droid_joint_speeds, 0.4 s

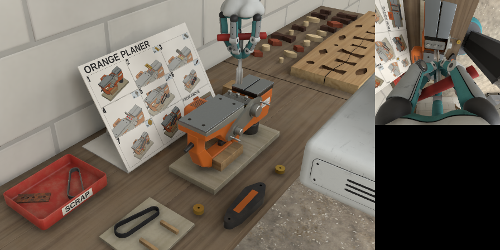R joints 21 22 111 4 54 -158, 500 -155 293, -9 9 -99, -70 70 12, 4, tips 0 -9 146, 10 -3 147, 6 9 146, -5 8 147, -8 -3 147. Torso joints 811. Base. Camera -1 673 698, 53 -65 -54, -78 -63 0

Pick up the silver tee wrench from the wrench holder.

[0.01, 0.00, 0.00, 0.00, 0.00, -0.01, 0.89, 0.000, 0.000, 0.000, 0.000, 0.000, 0.000, 0.000, 0.000, 0.000, 0.000, 0.000, 0.000, 0.000, 0.000, 0.000, 0.000, 0.000, 0.000, 0.000]
